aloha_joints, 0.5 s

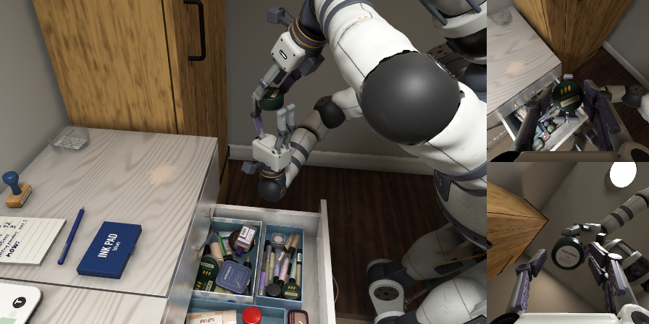R joints 81 19 87 74 64 -109 168, 436 -79 431, 6 2 100, -75 66 3, 74. L joints 150 16 88 98 103 67 47, 437 -76 479, 39 -39 -84, -63 -77 7, 54. Torso joints 356. Camera 409 630 812, 10 -80 -60, -99 -12 1
[2.625, 0.286, 1.539, 1.707, 1.801, 1.171, 0.828, 0.45, 1.412, 0.331, 1.515, 1.290, 1.109, -1.897, 2.930, 0.61, 0.356]

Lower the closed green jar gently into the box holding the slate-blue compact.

[2.636, 0.306, 1.546, 1.698, 1.815, 1.190, 0.810, 0.37, 1.369, 0.395, 1.493, 1.328, 1.091, -1.926, 2.911, 0.61, 0.356]
